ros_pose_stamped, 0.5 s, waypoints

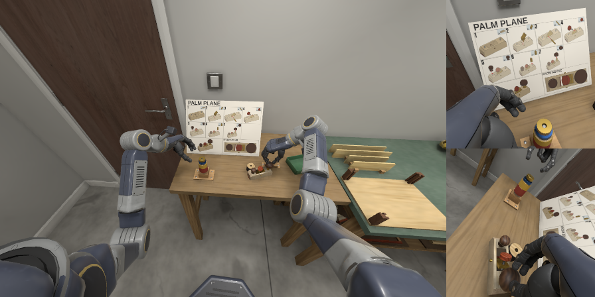R 614 -167 96, 1 0 -100, 14 99 0, 14, tips 15 32 124, 24 62 125, 6 61 125, -10 40 66, -22 39 60. L 560 199 160, 4 -53 -85, -100 -8 0, 54, tips 15 -12 125, 24 -81 126, 6 -81 125, -10 -40 66, -21 -39 59. Base. Head 6 43. Camera 117 9 624, 72 8 -68, 11 -99 0
right_pose: {position: {x: 0.6139, y: -0.1668, z: 0.0956}, orientation: {x: 0.068, y: 0.998, z: 0.002, w: 0.005}}
right_gripper: {position: 0.0142}
right_thumb: {thumb_x: 0.0153, thumb_y: 0.0323, thumb_z: 0.1240}
right_index: {index_x: 0.0237, index_y: 0.0616, index_z: 0.1254}
right_middle: {middle_x: 0.0062, middle_y: 0.0614, middle_z: 0.1252}
right_ring: {ring_x: -0.0103, ring_y: 0.0402, ring_z: 0.0663}
right_little: {little_x: -0.0217, little_y: 0.0390, little_z: 0.0600}
left_pose: {position: {x: 0.5602, y: 0.1988, z: 0.1598}, orientation: {x: 0.706, y: -0.653, z: 0.202, w: 0.185}}
left_gripper: {position: 0.0542}
left_thumb: {thumb_x: 0.0152, thumb_y: -0.0119, thumb_z: 0.1246}
left_index: {index_x: 0.0239, index_y: -0.0813, index_z: 0.1257}
left_middle: {middle_x: 0.0063, middle_y: -0.0811, middle_z: 0.1254}
left_ring: {ring_x: -0.0098, ring_y: -0.0399, ring_z: 0.0658}
left_little: {little_x: -0.0213, little_y: -0.0387, little_z: 0.0594}
base: {forward: 0.0000, left: 0.0000, turn_left: 0.000}
head: {pan: 0.106, tilt: 0.751}

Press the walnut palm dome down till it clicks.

right_pose: {position: {x: 0.6137, y: -0.1660, z: 0.0858}, orientation: {x: 0.068, y: 0.998, z: 0.002, w: 0.005}}
right_gripper: {position: 0.0144}
right_thumb: {thumb_x: 0.0148, thumb_y: 0.0324, thumb_z: 0.1240}
right_index: {index_x: 0.0238, index_y: 0.0617, index_z: 0.1255}
right_middle: {middle_x: 0.0062, middle_y: 0.0615, middle_z: 0.1251}
right_ring: {ring_x: -0.0103, ring_y: 0.0403, ring_z: 0.0661}
right_little: {little_x: -0.0214, little_y: 0.0391, little_z: 0.0600}
left_pose: {position: {x: 0.5602, y: 0.1988, z: 0.1597}, orientation: {x: 0.706, y: -0.653, z: 0.202, w: 0.185}}
left_gripper: {position: 0.0546}
left_thumb: {thumb_x: 0.0151, thumb_y: -0.0118, thumb_z: 0.1246}
left_index: {index_x: 0.0239, index_y: -0.0812, index_z: 0.1258}
left_middle: {middle_x: 0.0062, middle_y: -0.0817, middle_z: 0.1253}
left_little: {little_x: -0.0211, little_y: -0.0386, little_z: 0.0594}
base: {forward: 0.0001, left: -0.0002, turn_left: 0.000}
head: {pan: 0.104, tilt: 0.751}
